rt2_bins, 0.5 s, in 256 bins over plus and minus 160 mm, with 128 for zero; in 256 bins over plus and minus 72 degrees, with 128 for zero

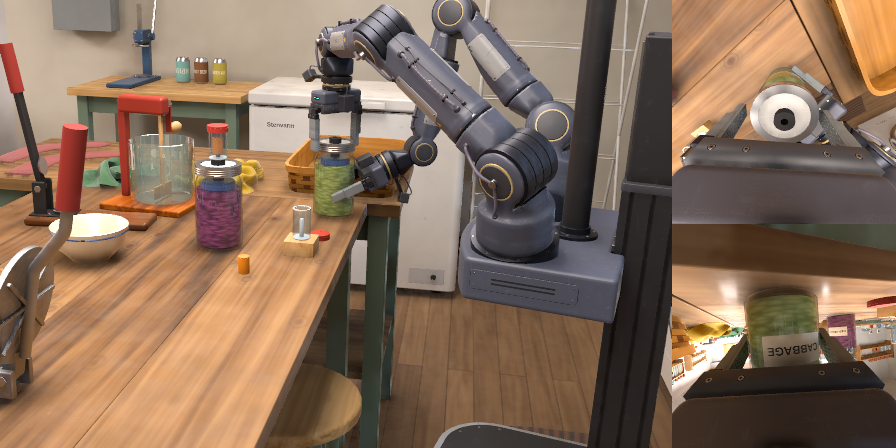R 523 -88 55, 76 50 -42, -55 84 0, 93. L 522 -88 167, 0 0 -100, -44 -90 0, 107. Base. Camera -172 1571 530, 37 -88 -29, -92 -39 3

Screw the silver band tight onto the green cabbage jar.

0 128 128 128 128 128 128 61 128 128 128 128 128 196 8 128 128 128
